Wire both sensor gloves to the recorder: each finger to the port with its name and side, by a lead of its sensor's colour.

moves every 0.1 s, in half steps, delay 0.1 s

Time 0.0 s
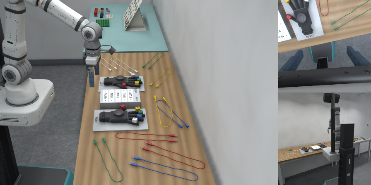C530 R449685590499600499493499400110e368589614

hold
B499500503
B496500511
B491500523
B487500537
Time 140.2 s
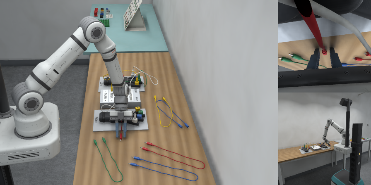C530 R480760580502581441600499502020e449626597

hold
hold
hold
hold
R500480500
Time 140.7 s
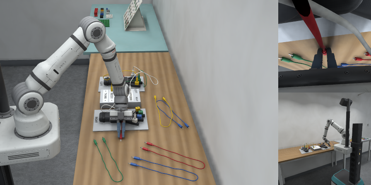C530 R480760580502581441600499502010e449626597

R500454500
R500424500
R500404500
R497386505
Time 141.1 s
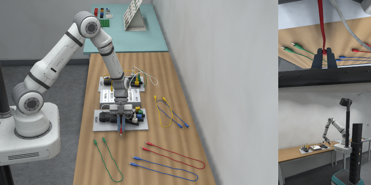C530 R480748580502581441600499502010e444619594

R494378512500500498500
R491386531504508483500
R488400552510518463500
R481424576516526453500
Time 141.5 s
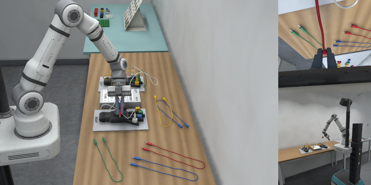C530 R479724585507582443599490498010e428605586

R474446592517528451500
R472470601519532450500
R471486605522536452500
R471492603524538455500
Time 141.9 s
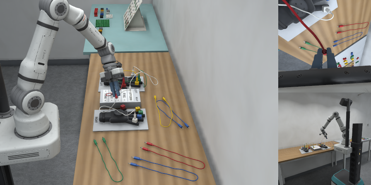C530 R474713605527582449586456474010e414598587

R472496599529540456500
R473496595533542457500
R473496595536542459500
R472496593536544461500
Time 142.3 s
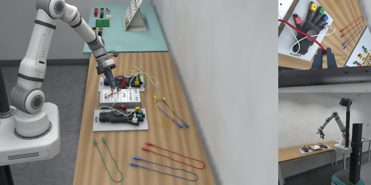C530 R468712627540581457555441441010e408600594

R472496593538544462500
R474496592541544466500
R472496593544544467500
R471498593546542469500
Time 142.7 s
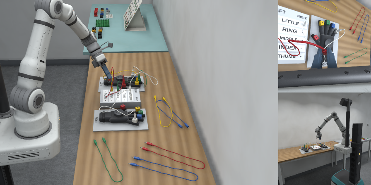C530 R462711647550579465516452414010e404602602

R471504595547542471500
R471520597545542475500
R471542595540540478500
R475572578533538482500
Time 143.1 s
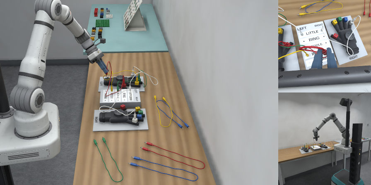C530 R456714668557578475480483403010e401608612

R482596554523532486500
R490600529513520493500
R496588511
R498564500502500500500
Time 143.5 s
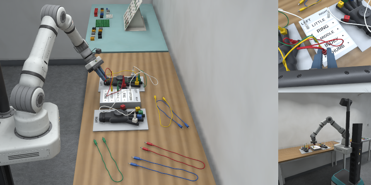C530 R453733678559576474460499408010e401622628

R500544498
R500522498
R500506500
hold
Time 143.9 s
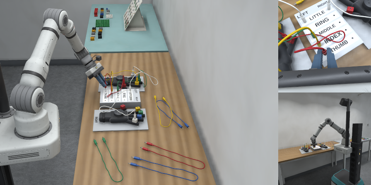C530 R453741678559576475461500408010e402627632

hold
R500500500
R500504500
R499506502
R499510502
R500510500
